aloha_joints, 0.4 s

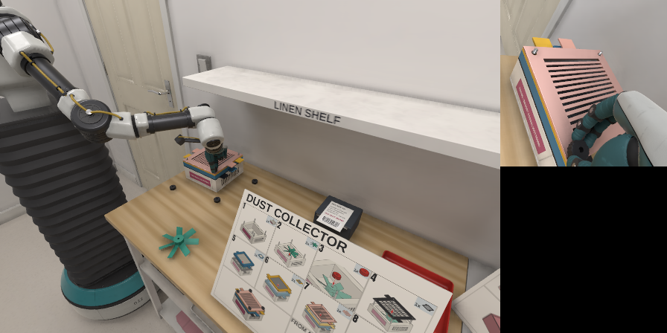R joints 14 52 66 85 -78 -75, 404 -523 114, 0 0 -100, 62 79 0, 15, tips 17 33 123, 24 63 125, 7 64 125, -10 43 56, -22 42 51. Torso joints 452. Base. Camera -13 -1216 647, 55 63 -55, 75 -66 -1
[0.249, 0.908, 1.146, 1.485, -1.353, -1.316, 0.16, 0.017, 0.033, 0.123, 0.024, 0.063, 0.125, 0.007, 0.064, 0.125, -0.010, 0.043, 0.056, -0.022, 0.042, 0.051, 0.452, 0.000, 0.000, 0.000]

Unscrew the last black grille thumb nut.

[0.262, 0.903, 1.135, 1.475, -1.362, -1.325, 0.24, 0.017, 0.028, 0.124, 0.025, 0.068, 0.125, 0.006, 0.069, 0.125, -0.010, 0.043, 0.056, -0.021, 0.041, 0.051, 0.452, 0.000, 0.000, 0.001]
